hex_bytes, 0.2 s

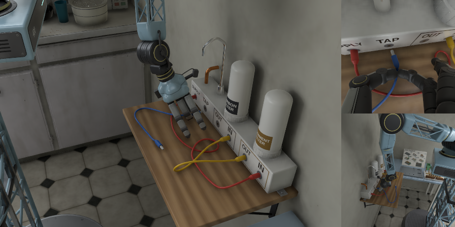R 68 737 984, 44 90 -1, 15 -8 -98, 0, tips 0 -13 159, 30 94 177, 0 7 163, -30 94 177. Camera 1649, 0 60 80, 100 0 0

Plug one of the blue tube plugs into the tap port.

8357D37D4800800800FFF80080080080080C7FE800800800800800800
